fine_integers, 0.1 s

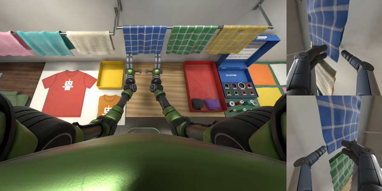R 645 -99 369, 71 -1 71, -71 1 71, 37, tips 0 -28 145, 12 26 146, -12 27 146. L 648 94 364, 71 -1 71, 71 0 -71, 36, tips 0 27 146, 12 -26 147, -12 -26 147. Base. Head 0 69. Camera 89 0 1015, 36 0 -93, 0 -100 0
64537,-9866,36902,6153,6120,14729,3710,0,-2768,14537,1151,2626,14620,-1151,2678,14630,64831,9431,36441,-6117,6181,-14871,3559,0,2679,14584,1152,-2567,14699,-1151,-2612,14688,0,0,0,5,11990

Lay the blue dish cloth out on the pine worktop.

64551,-9868,38020,6159,6126,14730,3734,0,-2824,14520,1151,2570,14617,-1152,2672,14612,64845,9431,37559,-6115,6179,-14876,3559,0,2686,14581,1151,-2578,14694,-1151,-2536,14679,8,-3,1,25,11971
